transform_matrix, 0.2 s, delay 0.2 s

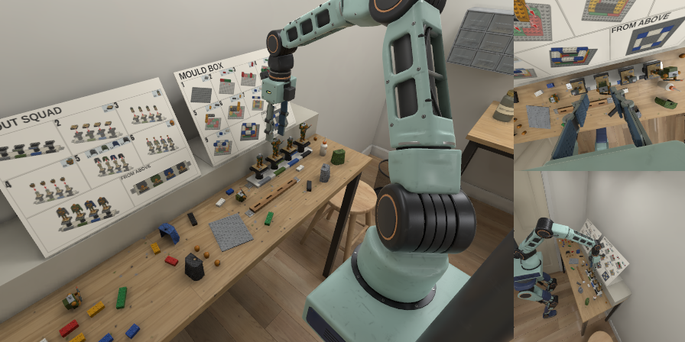R 548 -182 168, 1 1 -100, 13 -99 -1, 50. Base. Camera -35 394 635, 60 -51 -61, -64 -77 1
matrix: 0.992 0.130 0.007 0.548 0.130 -0.992 0.010 -0.182 0.008 -0.009 -1.000 0.168; gripper: 0.050
base: 0.000 0.000 0.000

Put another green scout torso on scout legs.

matrix: 0.944 0.331 -0.002 0.537 0.331 -0.944 0.010 -0.078 0.002 -0.010 -1.000 0.164
